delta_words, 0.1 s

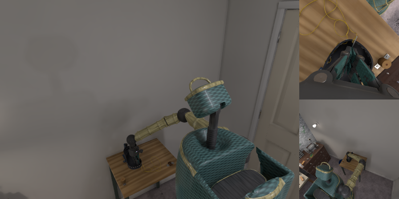R -179 1218 1221, 11 99 -9, -62 0 -78, 1. Camera 1313, -2 45 89, 100 5 0

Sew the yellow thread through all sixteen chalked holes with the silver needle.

R near 1 open 15
